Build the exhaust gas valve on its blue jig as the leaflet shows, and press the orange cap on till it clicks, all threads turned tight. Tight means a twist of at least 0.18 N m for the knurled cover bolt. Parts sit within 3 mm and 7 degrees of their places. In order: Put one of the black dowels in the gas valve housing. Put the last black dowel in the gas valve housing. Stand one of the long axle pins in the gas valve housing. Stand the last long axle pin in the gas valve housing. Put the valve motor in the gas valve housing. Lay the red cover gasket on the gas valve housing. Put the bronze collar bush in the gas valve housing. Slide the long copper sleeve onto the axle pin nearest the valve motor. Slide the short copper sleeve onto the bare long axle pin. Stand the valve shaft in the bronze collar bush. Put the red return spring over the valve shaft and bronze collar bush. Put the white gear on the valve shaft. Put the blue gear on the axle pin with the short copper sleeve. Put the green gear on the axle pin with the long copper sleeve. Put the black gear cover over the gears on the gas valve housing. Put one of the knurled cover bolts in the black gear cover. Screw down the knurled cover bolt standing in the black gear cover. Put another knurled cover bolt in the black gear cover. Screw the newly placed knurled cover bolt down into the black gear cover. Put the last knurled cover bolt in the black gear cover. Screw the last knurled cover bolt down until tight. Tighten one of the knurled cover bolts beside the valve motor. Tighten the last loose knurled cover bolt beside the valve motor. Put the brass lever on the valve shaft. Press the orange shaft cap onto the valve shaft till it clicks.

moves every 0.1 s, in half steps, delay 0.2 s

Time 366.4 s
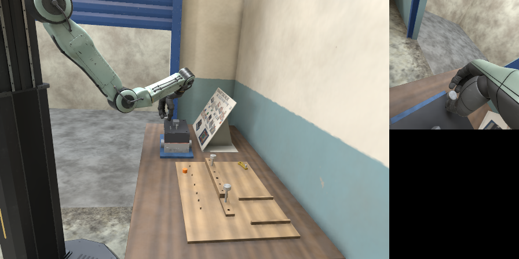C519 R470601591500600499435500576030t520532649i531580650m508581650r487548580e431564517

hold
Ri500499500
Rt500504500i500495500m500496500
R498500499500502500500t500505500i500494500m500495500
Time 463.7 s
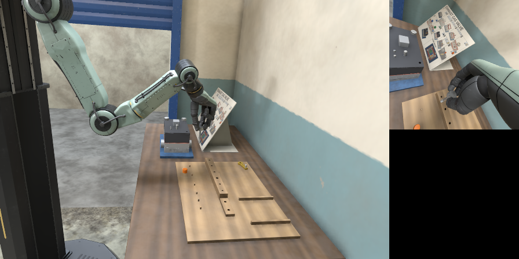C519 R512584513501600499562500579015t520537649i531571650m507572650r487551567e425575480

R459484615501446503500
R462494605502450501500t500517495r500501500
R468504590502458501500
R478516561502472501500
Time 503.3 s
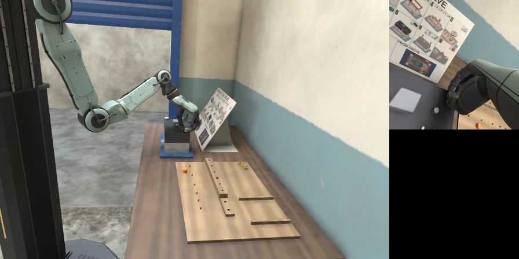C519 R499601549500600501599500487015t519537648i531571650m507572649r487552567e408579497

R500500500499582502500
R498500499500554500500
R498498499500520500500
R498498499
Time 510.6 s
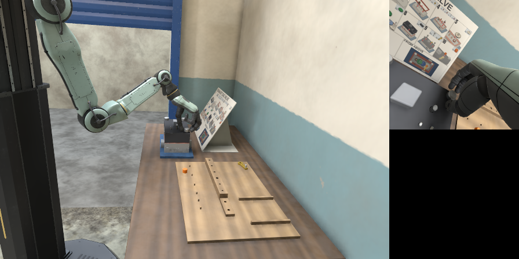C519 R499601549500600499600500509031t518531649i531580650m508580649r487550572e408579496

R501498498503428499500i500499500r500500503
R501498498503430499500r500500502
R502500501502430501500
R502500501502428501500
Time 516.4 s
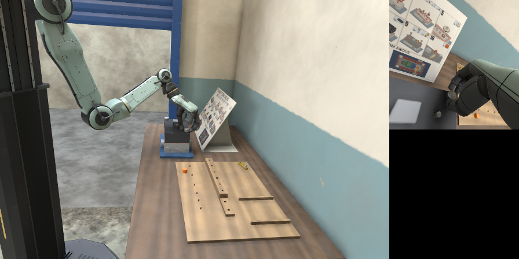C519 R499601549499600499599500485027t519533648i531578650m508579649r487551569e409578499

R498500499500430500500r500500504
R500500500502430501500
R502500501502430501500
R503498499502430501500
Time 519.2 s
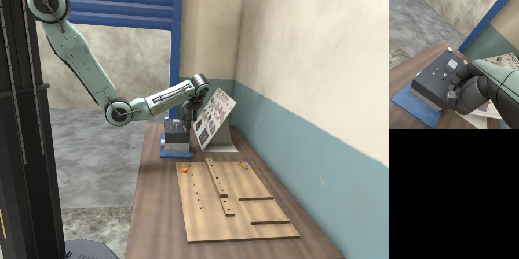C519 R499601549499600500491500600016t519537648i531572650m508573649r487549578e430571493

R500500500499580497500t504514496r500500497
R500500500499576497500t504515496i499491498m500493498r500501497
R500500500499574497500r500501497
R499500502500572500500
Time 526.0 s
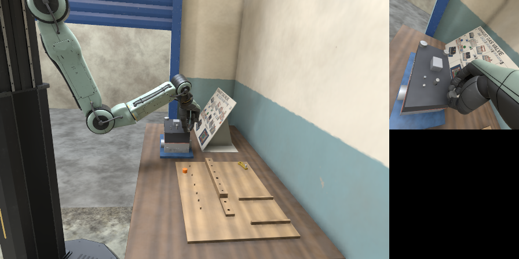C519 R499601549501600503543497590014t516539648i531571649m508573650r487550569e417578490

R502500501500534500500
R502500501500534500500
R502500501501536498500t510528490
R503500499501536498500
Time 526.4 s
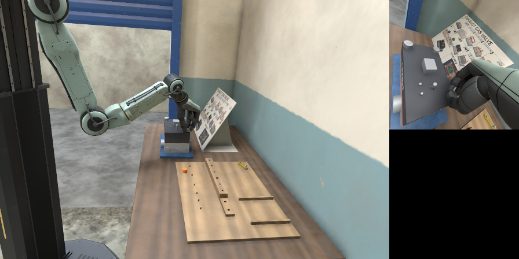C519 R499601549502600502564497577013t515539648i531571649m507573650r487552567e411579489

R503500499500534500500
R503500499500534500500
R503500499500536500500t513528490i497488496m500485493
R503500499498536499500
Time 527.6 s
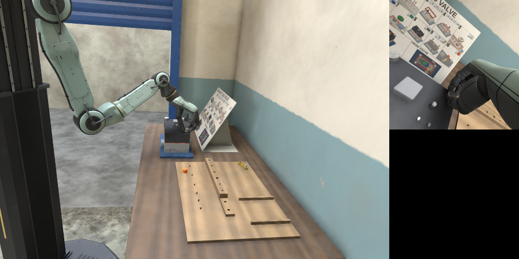C519 R499601549504600501599496509013t515539648i531571649m508572650r487552567e405580493

R500500500500536500500t515529489
R501500498499536502500
R503500499499536502500t517529489m498485493
R500500500499536502500
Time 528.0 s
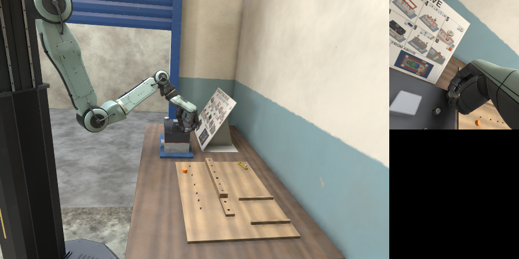C519 R499601549504600500599496484013t515539648i531571649m509573650r487552567e406579497

R500500500500536500500
R502500501498532499500t518529489i496486495m500487494
R502500501497518501500
R502500501499508502500
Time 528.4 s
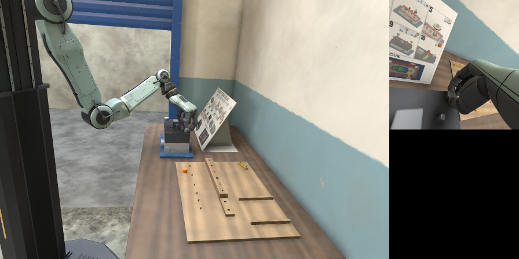C519 R499601549504600499591496459012t515539648i532571649m507570649r487552567e410577502

hold
hold
R502500501503500504500t513521493i498489496m500492496
R502500501503498506500t504506499i499497499m500498499
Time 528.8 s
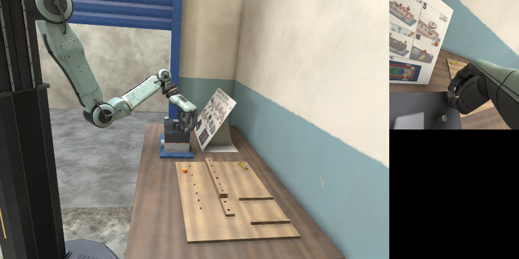C519 R499601549503600498589496455013t515539648i531572650m507570649r487552567e411577504

R502500501503496506500t500499500i500501500m500501500
R502500501501488503500
R502502501499460502500t501500500i500501500m500501500
R500502500500434500500t501500500m500501500
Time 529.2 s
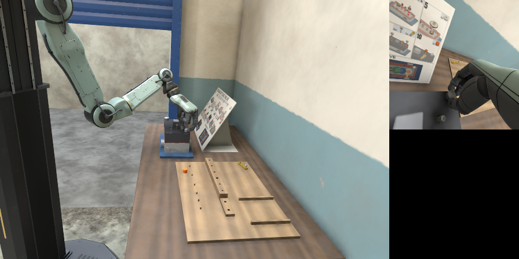C519 R499601549500600500590500457016t514537648i531573650m507571649r487552567e412576504

R498500499502424501500t501498500i500503500m500503500
R500500500502426501500t502494500i500507500m500508500r500498504
R500500500503430499500t503494500i499507500m501509500r500498506
R500500500501456498500t503497500i499504500m501506500r500499507
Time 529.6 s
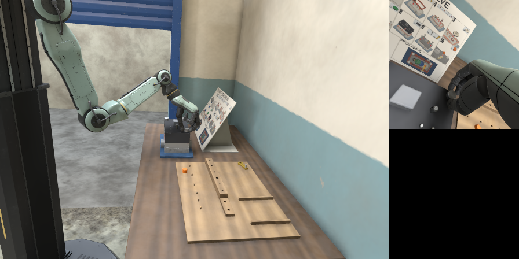C519 R499601549499600499600501505021t515535648i531576650m507574649r487552567e408579497

R500500500501484498500m501501501r500499507
Rt501501500r500499506
R499500497r500499504
Rt501501500i500499500m500498500
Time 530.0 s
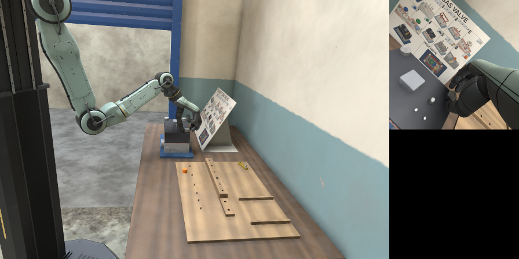C519 R499601549500600500595500531031t518531648i530581650m508581650r487549576e407580493

Rt501505500i500495500m500495500r500500501
Rm500494500
Ri500495500m500494500
Rt500503500i500495500m500494500
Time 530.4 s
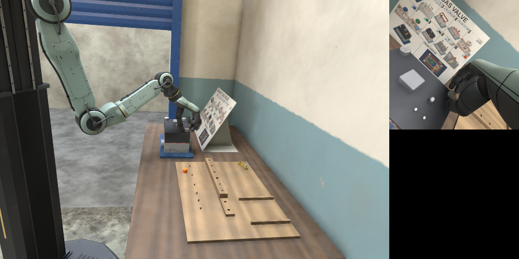C519 R499601549500600500595500531024t519534648i530578650m509577650r487549579e407580492

Rt500499500i500495500m500494500
Ri500497500m500500499
Rt501510497i500496498m499495497r500500499
Rt502522494i499492497m499490495r500500496
Rt502522493i498490496m499488495
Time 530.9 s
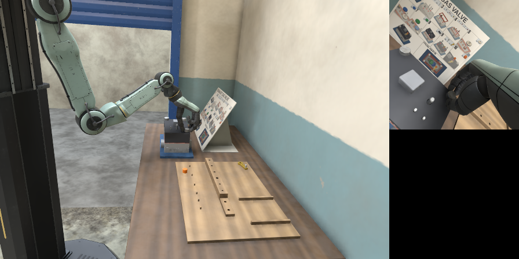C519 R499601549500600500595500531019t520535649i531573650m509573651r487549580e407580492

Rt501518495m499490496r500500496
Rr500500497
R500500500500502500500r500500497
R500500500501512498500t502518494m500490496r500501497
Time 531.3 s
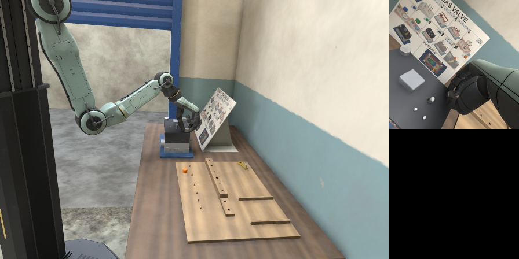C519 R499601549500600500595500531015t520538648i530573650m508572650r487549575e406580492

R498500499503524495500
R498500499501530494500i499491497r500501497
R500500500499532497500
R501500498500532500500t504519494i498490497m499489495r500501497
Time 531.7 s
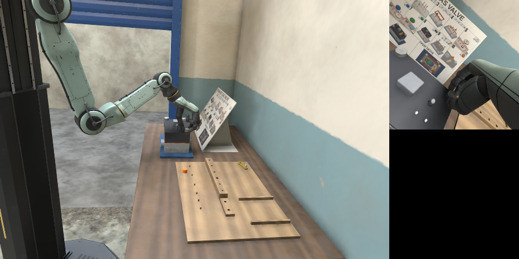C519 R499601549502600501598498522015t518538648i530572649m508572650r487550571e405580492

R501500498500532500500t506522493i498490497m499487494
R501500498500532500500t507525492i498489496m499486494r500501498
R501500498500532500500t509526491i497488495m500485493
R501500498499532502500
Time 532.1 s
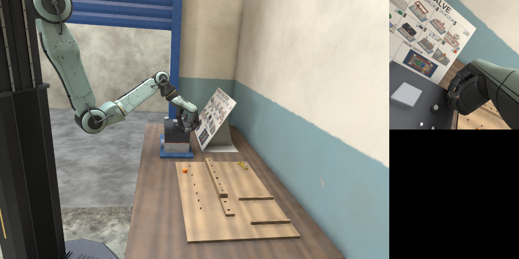C519 R499601549504600500600496498014t515539648i531571649m507572650r487551568e406580495

R501500498499532502500t511526491
R500500500500532500500
R498500499500530500500
R498500499499520502500t515527490
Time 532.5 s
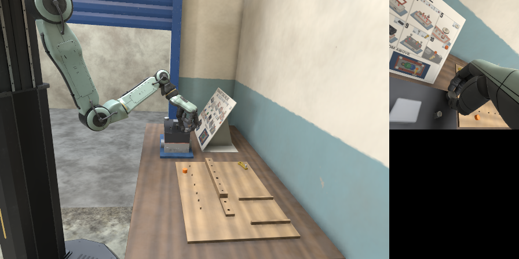C519 R499601549503600500597497475013t513539648i531570649m509571650r487551567e408578499

R500500500
hold
Rt516527491
Rt513521494i498490497m499489495
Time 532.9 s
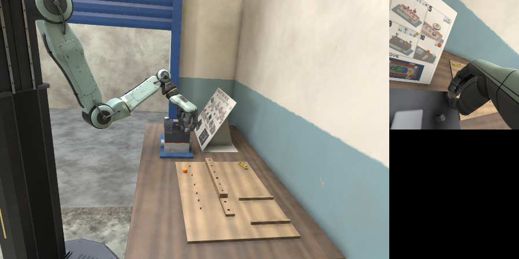C519 R499601549503600499592497461013t513539647i531571649m509571650r487551567e410577502

Rt505508498i499496499m499496498
Rt499500500i499500500m500501500
Rt500499500i500501500
Rm501501500
Rt501499500m500501500
Rt501498500i500502500m500503500
Rt503494500i500507500m500509500r500499503
R500498500t505493501i499510500m500510500r500499506
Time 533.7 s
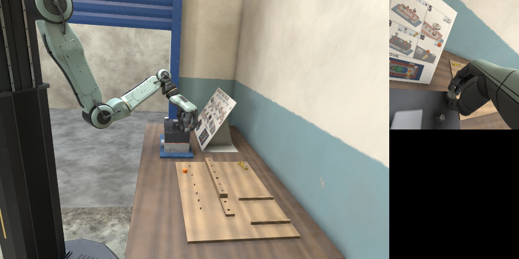C519 R499601549503600499592497461017t512537648i531573649m509572650r487551567e410577502

R499478502t505496501i500506500m500506500r500499506
R500456504500496500500r500499507
R498452515500482500500t502500500r500499506
R497462526500466500500t502500500r500499505
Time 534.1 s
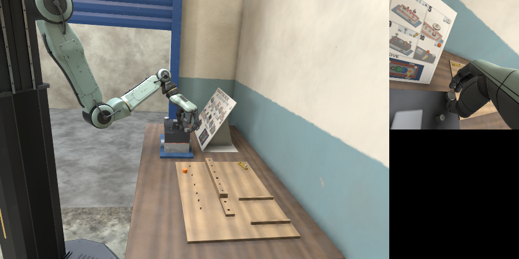C519 R499600549503600499592497461033t517530648i531582649m509582650r487550572e411577503

R497474535500454500500
R495482541500446500500
R494490544500442500500
R493492546503442499500
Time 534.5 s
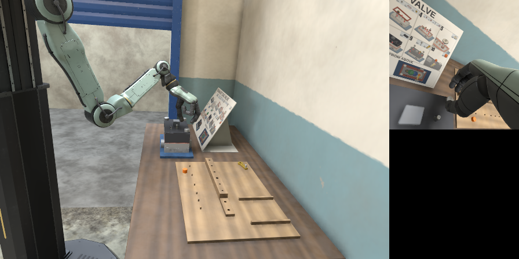C519 R499591555503600499599497483033t519531649i531582649m509582650r487549579e412576504

R495494545503442499500
R495494545502440501500
R494494547502440501500
R495494545503442499500
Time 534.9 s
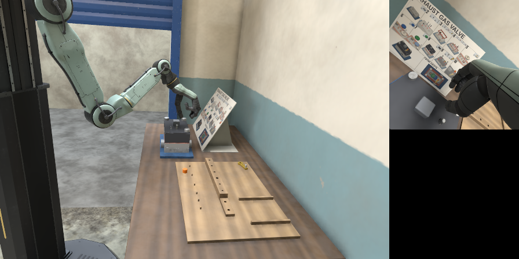C519 R497589565503600500596497527033t519530649i531582649m509582650r487549579e412576503

R495494545502442501500
R495494545502442501500
R495496545502442501500
R494496547502440501500
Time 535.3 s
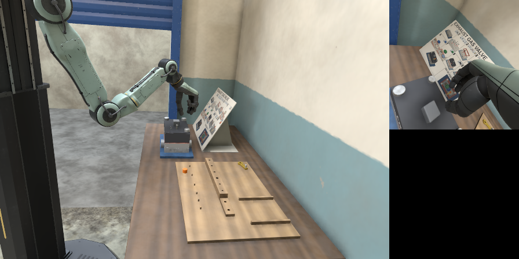C519 R496588575503600501575497567033t519530649i531582649m509582650r487549579e417574504

R495500545502440501500
R495508545502442501500
R495518541502448501500
R497528535502456501500
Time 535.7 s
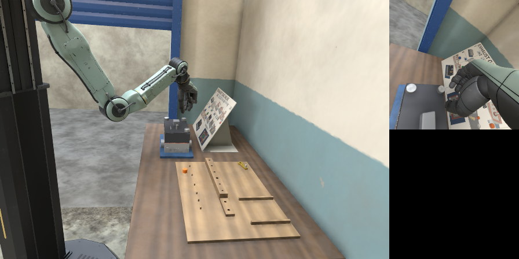C519 R495587585502600502538497592033t519530649i531582649m509582650r487549579e426570508

R496540523502470501500
R497550514502482501500
R497548505
R500538500502498501500
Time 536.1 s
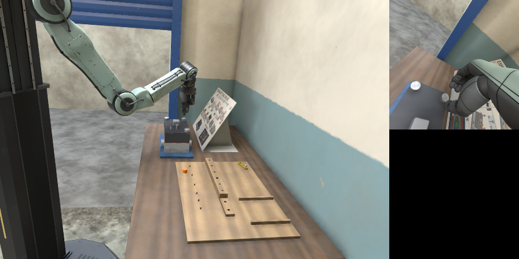C519 R494593593501600503506497600033t519530649i531582649m509582650r487549579e432565513

R500524500
hold
hold
Rt500501500m500499500
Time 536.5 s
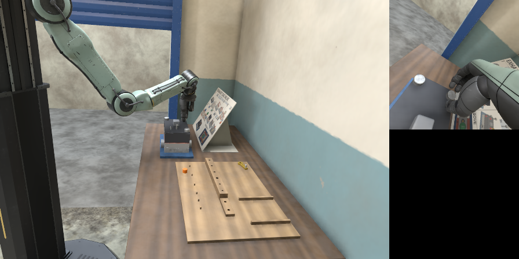C519 R494601594500600504502496600033t519530649i531582649m509582650r487549579e431566512

Rt500505500i500497500m500495500
hold
Rt500505500i500497500m500495500
Rt500504500i500496500m500495500
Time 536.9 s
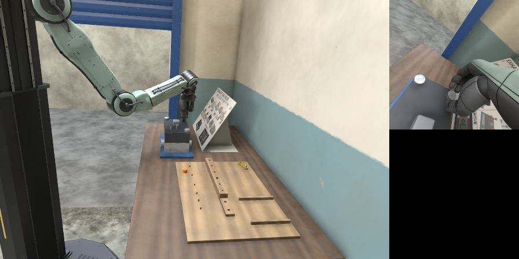C519 R494601594500600504502496600028t519532649i531580649m509579650r487549579e431566512

Rt500504500m500495500
Rt500505500i500496500m500495500
Rt500500499i500496501m499500500
Rt500499500
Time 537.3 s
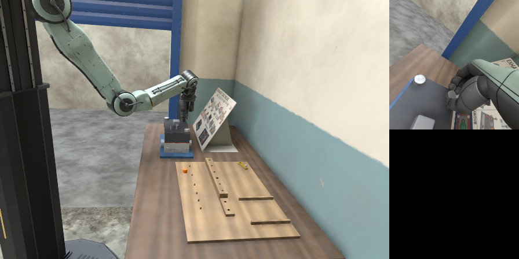C519 R494601594500600504502496600020t519536649i531576650m509574650r487549579e431566512

Ri500495500
Ri500493499
R501502498500502500500t501506499i499496499m500497499
R501502498500514500500t502517495i498492497m500492497r500500497
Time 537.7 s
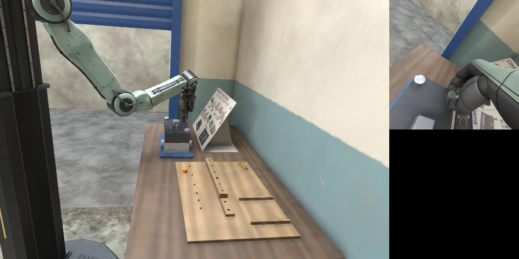C519 R494601594500600504502496600019t519535649i531572651m508574650r487549579e431566512

R498502499500526500500t503528491i497487495m500488495
R500500500500532500500t504528489i497486494m499488494r500500496
R500500500500534500500t505528489i497485494m499486494r500500497
R500500500500534500500r500500497
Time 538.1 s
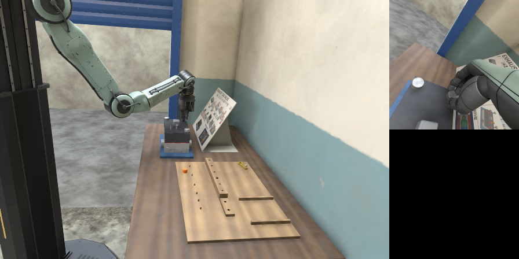C519 R494601594500600504515496599014t518538648i531571650m508572649r487549577e429567511

R500500500500532500500t505527490r500500497
R500500500498532499500t505528490r500501497
R500500500498534499500r500501497
R500500500500532500500
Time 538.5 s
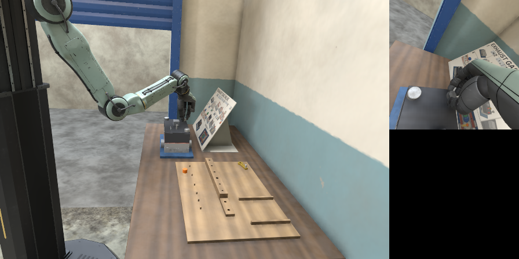C519 R494601594501600503539497592014t519538648i531571650m507572649r487549572e423570510

R500500500500532500500m500487494r500501497
R500500500500532500500
R500500500500532500500
R500500500498532499500r499501499
